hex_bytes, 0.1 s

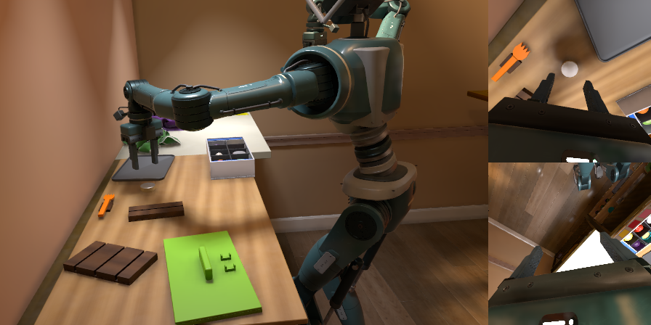R 259 171 1629, 0 100 0, -57 0 -82, 110. L -297 393 1182, 0 100 0, 69 0 72, 56. Base. Camera 1332, -1 32 95, 100 2 0

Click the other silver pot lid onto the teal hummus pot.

8008008008008008000008007FF8358008008007DF800800800
